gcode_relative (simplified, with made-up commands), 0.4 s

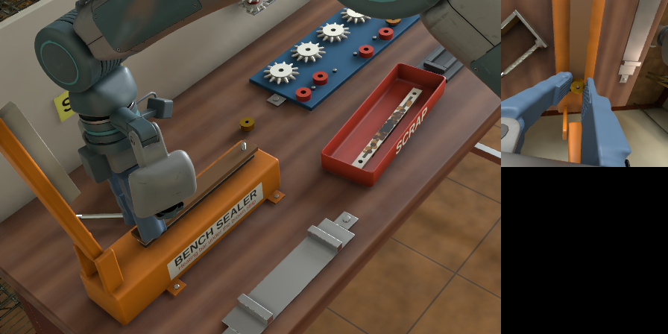R 487 386 93, -19 -4 -98, -96 -22 19, 22. Base. Camera -109 459 740, 68 -24 -69, -41 -91 -8

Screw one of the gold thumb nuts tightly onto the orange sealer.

G91 G1 X1.2 Y-2.0 Z0.1 A-0.1 B0.0 C8.1 S31.8
